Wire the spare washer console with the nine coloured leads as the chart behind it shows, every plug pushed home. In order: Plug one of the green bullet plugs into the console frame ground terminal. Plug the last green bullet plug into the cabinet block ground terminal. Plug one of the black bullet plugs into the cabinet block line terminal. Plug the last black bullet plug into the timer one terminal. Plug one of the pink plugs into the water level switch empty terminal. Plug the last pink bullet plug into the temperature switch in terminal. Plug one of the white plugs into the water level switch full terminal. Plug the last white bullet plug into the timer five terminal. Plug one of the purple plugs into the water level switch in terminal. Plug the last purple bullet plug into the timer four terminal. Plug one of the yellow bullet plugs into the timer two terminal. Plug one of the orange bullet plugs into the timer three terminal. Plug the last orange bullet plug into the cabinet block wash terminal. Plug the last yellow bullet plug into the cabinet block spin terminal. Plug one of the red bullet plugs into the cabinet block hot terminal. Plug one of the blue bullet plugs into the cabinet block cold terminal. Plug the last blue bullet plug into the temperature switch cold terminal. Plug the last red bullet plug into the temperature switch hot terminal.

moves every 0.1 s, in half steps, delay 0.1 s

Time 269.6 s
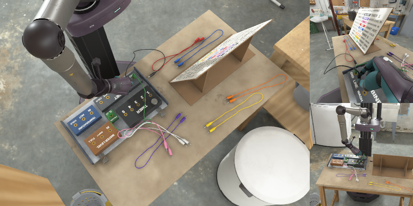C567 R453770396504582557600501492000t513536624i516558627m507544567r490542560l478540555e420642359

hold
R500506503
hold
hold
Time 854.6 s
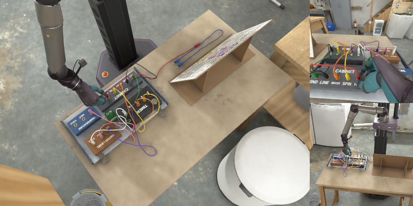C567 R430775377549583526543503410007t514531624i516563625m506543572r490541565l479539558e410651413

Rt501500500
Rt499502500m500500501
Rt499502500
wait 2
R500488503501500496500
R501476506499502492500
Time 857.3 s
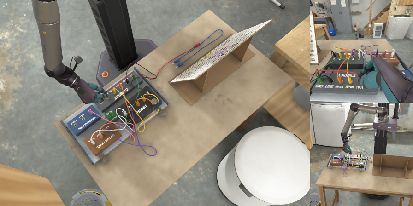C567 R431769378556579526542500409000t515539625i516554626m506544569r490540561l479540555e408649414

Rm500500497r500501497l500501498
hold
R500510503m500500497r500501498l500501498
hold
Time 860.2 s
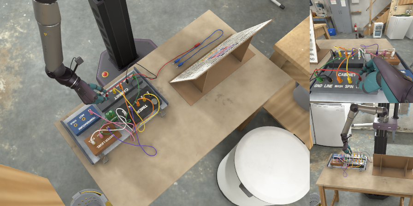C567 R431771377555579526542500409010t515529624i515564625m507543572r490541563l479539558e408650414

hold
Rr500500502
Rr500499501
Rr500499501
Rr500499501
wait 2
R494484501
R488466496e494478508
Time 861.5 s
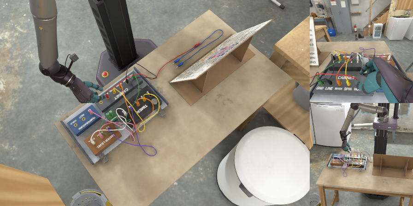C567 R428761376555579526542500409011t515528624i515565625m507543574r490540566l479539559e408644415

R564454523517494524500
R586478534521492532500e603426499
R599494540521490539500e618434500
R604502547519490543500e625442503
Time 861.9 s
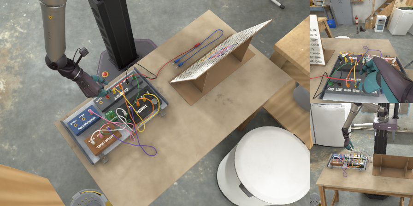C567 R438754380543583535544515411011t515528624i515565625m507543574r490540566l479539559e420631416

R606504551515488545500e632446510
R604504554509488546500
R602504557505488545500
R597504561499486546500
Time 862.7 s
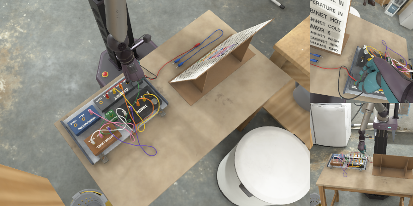C567 R470757398491590542540542418011t515528624i515565625m507543574r490540566l479539559e464616424

R583506563478482538500
R578506563473480535500e587496554
R575506563471480531500e569502544
R572506561468478529500
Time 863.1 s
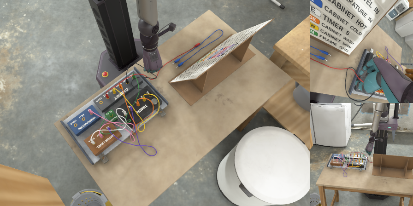C567 R483758408467590528539540417011t515528624i515565625m507543574r490540566l479539559e482614434

R571506560465478525500
R569506558463476521500
R567508557461476517500
R564508558462474512500
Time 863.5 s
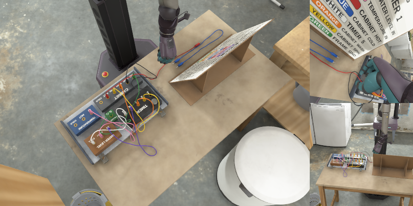C567 R495759417452588505545529416011t515528624i515565625m507543574r490540566l479539559e494616441

R563508557460474508500
R560508554460474504500
R553510550460472501500
R547516545464472499500
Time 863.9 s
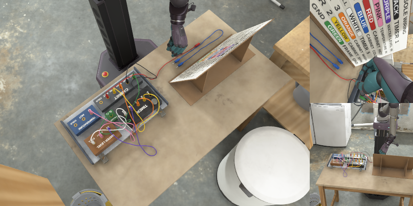C567 R505760425449583478556513418011t515528624i515565625m507543574r490540566l479539559e508623451

R536534535474480499500
R524550525484488498500
R512556514
R504548505
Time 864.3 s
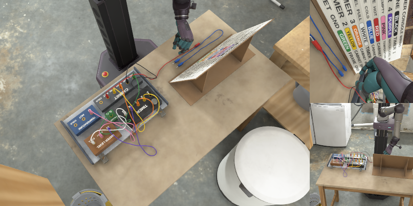C567 R512766430453579461565501424011t515528624i515565625m507543574r490540566l479539559e519634460

R500530503
hold
R497504500
hold
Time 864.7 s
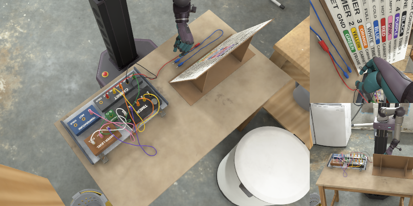C567 R512771431453579460565500424011t515528624i515565625m507543574r490540566l479539559e522641460

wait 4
R496500499
hold
hold
R496498499
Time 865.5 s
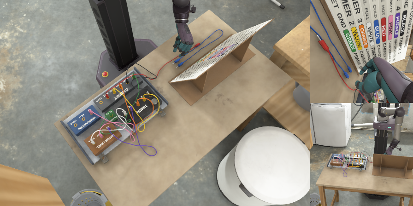C567 R512771431453579460565500424011t515528624i515565625m507543574r490540566l479539559e522642460

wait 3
R500512500493502507500t500502500i500499500
R501524498484502513500t500506499i501494499m500500498r500501498l500500499
R501534498476504520500t500501500i500499500m499500500r500501500l501500500
R501536498472504522500t500505499i500496499m500500499r500500499l500500499
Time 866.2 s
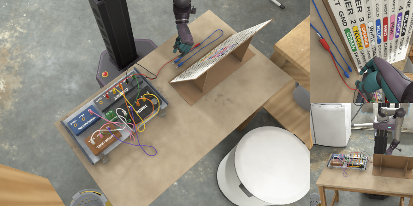C567 R512773430451576458565500424008t515530624i515563625m507543574r490540566l479539559e524645461

R500538500472504522500t500499500i500501500m500500501r500500501l500500501
R499540502473502520500t500504499i500496499m500500499r500500499l500500499
R499542502482500515500t501506499i501494499m500500497r500500497l501500497
R497542500490500507500l501501497
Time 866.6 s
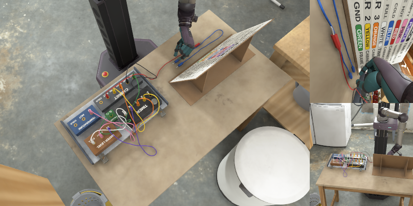C567 R512779430441562448564496423005t515533624i516561624m506543574r490541565l478539559e529658468

R497540500t499496501i499504501m500500502r500500502l500500502
R497534500t499495502i499505502m500500502r500500502l500500502
R499526502m500500502r500500502
R499516502m500500501r500500501l500500501
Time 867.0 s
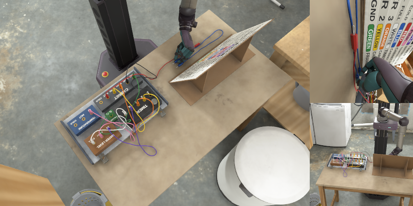C567 R512785430439557445564494423003t515534624i516560625m506543573r490540565l479539559e530667470

R497514500t500506500i500496500
Rt502506500i500496500
Rt503507500i501496500
R496510499t503506498i501497499
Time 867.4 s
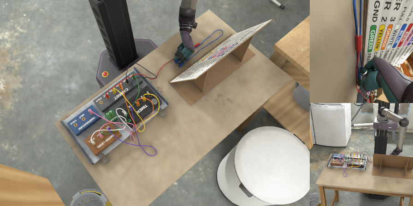C567 R512786430439557445564493423001t513535625i516558626m507543574r490540566l479539560e531669471

Rt503510496i501493497m500500498r500500498l500500498
Rt503511496i501491497m500500497r500500497l501500497
Rm500500497
Rm500500497r500500497l501501497
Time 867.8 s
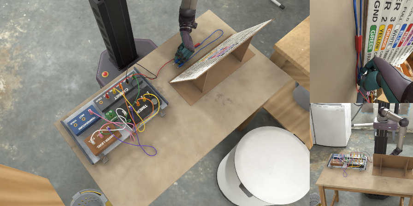C567 R512786430439556444564493423000t513536624i516558625m507543572r490540564l479539558e531669471

Rm500500497r500500497
hold
Rm500500497r500500497l500500498
hold
Rm500500497r500501497l500500498
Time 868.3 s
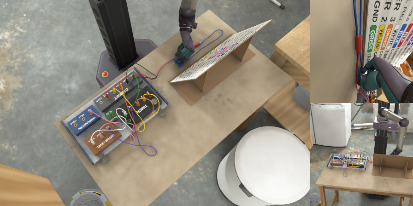C567 R512786430439556444564493423000t513536624i516558625m507544568r491540560l479540554e531669471

Rt503514496i502487496m500500497l500501498
Rt504517494i503485494m500500497
R496498499m500501498r499501499
R497476500i503485494m500501498r499501499l500501499
R497450500
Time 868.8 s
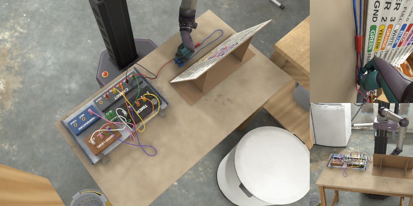C567 R512786430439557444564493423000t513537624i516558625m507544564r490541557l479541552e531669471

R498426499t503514495i502487495r500501499
R496406499t502509497i501491497
R494388498t502507498i500493498
R485382494502504501500m500500501e469380488
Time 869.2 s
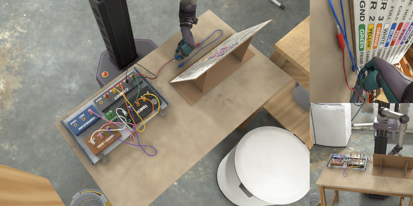C567 R512776429439557445564494423000t514536624i517558625m507545563r490542556l478542551e530658471

R473386486505510506500t502509498i501492498r500500501l500500501e458380476
R456408476510520510500t501511497i501490497e451396458
R444438465516528512500t501512496i502488496r500501500
R433464460522536511500t501514496i502487495m500500499l500500499
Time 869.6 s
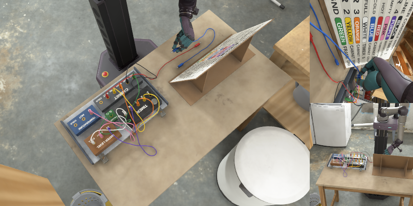C567 R509758428435557450560498420000t514536625i516558626m507545564r490542557l478542552e524638467

R428482456526538508500t502515495i503485494
R426490455528538502500t501510497i501490497r500500499
R429494455530538496500t502508498i501493498
R434494455529536491500m500500501r500499500l501500501
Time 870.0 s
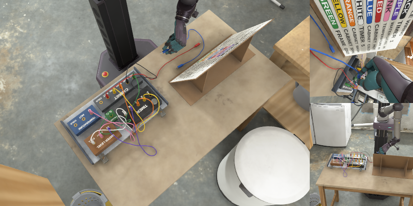C567 R497753421424559472542512410000t514536625i516558625m507545563r490543556l478542551e515629456

R439494455529536486500
R444494455528534481500t501508497r500500501e412458428
R449494451526532474500e404460432
R451494451524530470500
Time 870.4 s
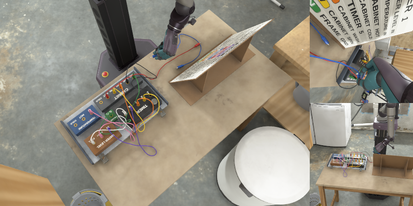C567 R487753415425566499524526407000t514536625i516558626m507545564r490543557l478542552e502622444

R454494448521528466500
R455492446518528464500
R457492443515526462500
R457494440510524461500
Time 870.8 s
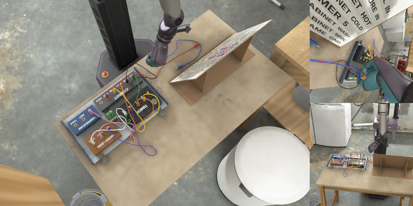C567 R480752407440577521514535407000t514536624i516558626m507545564r490543557l478542552e485616434

R455494439507522459500
R451494438504522456500
R449494437502522455500
R446494438500520456500t501509498i501491497
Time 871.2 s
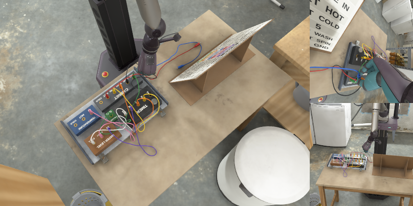C567 R474752397463587532510538408000t514536624i516558626m507545564r490543557l478542552e469612429

R442494437497520456500t501510497i501490496
R437496441492520455500t501512497i501488496r499500499
R430496443490520456500t502514495i502487495m500500499l500500499
R425496447487518456500t502509497i502492497
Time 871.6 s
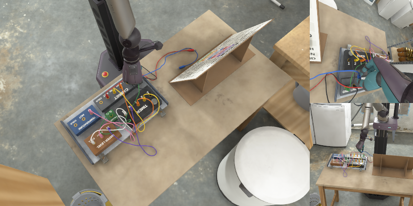C567 R466752387491594534508535407000t513536625i516558625m507545564r490543557l478542552e450612425

R419498452487518456500
R414498459484518457500t502511497i501491497
R411498464483518458500t502512496i501489496
R412498472480516462500t502515495i502487495
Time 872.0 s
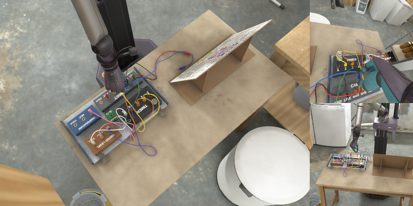C567 R454752378518595527506526404000t514536624i517558625m507545563r489543556l478542551e423616425

R413500480481516465500t502513496i502488496
R414498486480514466500t502514495i502486495
R413500492479516468500t502516495i502485495
R406500495475518465500i502484494
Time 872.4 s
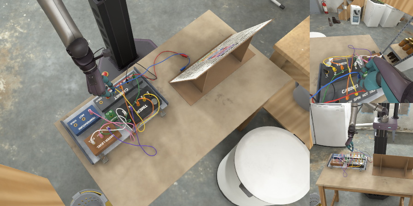C567 R441752373539591515502516401000t513537624i516558625m507545563r489543556l478542551e387632437

R421506498478514472500t502515495i502486495e382674654
R444514502485510480500t502512496i502488496e435624606
R464518502491506489500t502508498i501492498e477558547
R476524503493504493500i501493498e492524519
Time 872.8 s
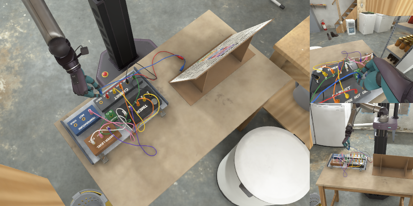C567 R428753372554584501495504400000t513537624i516558625m507545563r489543556l478542551e363660463

R477524501495504494500m500500501l500500501e499508502
R479534502496502495500r500500501e500514497
R484552501497502498500
R492566501
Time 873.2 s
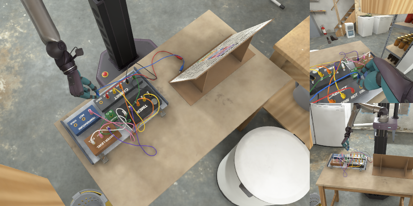C567 R424757372558581497493501400000t513536625i516558626m507545563r489543556l478542552e362664465

R498564503
R500548503
R500526503
R502512501
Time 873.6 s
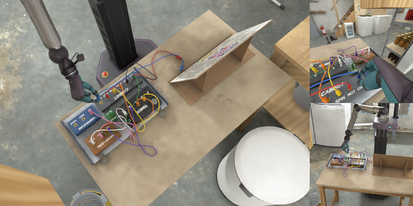C567 R422767372558581496493501400000t513536625i516558626m507545563r490543557l478542552e362673465

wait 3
R502498501
hold
R503498502
R506498502
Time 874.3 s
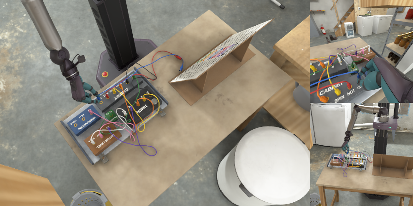C567 R422769372558581496493500400000t513536625i516558626m507545563r490543557l478542552e362674465

hold
hold
R502498501
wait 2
R499506502502502497500
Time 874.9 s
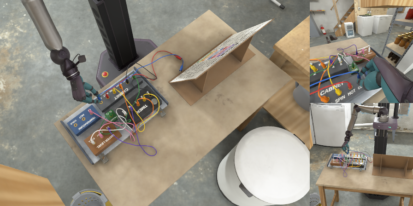C567 R423768372558581496493501400000t513536625i516558626m507545563r490543557l478542552e362674464

R499512502506502495500t501507498i501493498m499500502r500500501l501499501
R499514502506502495500t501506498i501494498r500499501
R500510500m500499503r500499502l501499501
R500506500t501505498i501495498l501500501
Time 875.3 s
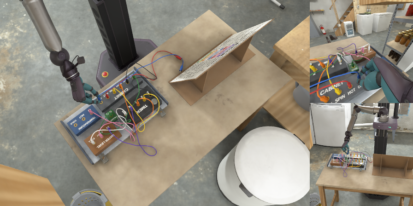C567 R423770372560580498492503400000t513536625i516558626m506545565r490542558l478541553e362675464

R502504501l501500501
Rm500500501r500500501
hold
hold
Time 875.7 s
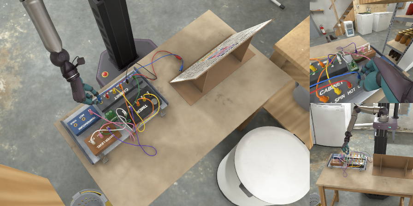C567 R423771372560580498492504400000t513536624i516558625m507544567r490542560l479541554e362676464

R502502501
R502504501
hold
hold
hold
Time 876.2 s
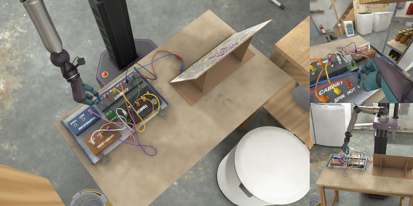C567 R423772372560580498492504400000t513536624i516558625m507544567r490542560l479541554e362677464

R502502501
R502504501
hold
hold
hold
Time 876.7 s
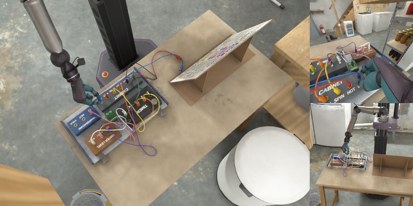C567 R422772372560580498492504400000t513536624i516558625m507544567r490542560l479541554e362677464

Rt501510497i501492497
R504502501t502514496i502488496m500501498r500500498l500500499
R503504500t502516495i502486495l500501498
Rt502517494i502485495m500500497r500501497
R499504502m500500497l500501498
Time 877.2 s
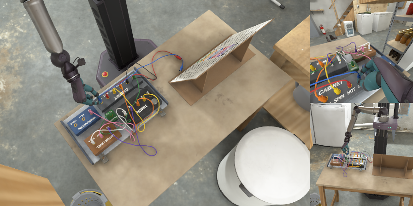C567 R423772372560580498492504400000t513537624i516558625m507545566r490542558l478541553e362678464

hold
R500504503r500501499
R504504505
R503504502
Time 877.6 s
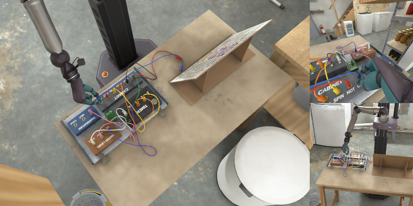C567 R422773372560580498492504400000t513537624i516557625m507545563r490543556l478542551e362678464

hold
hold
hold
hold
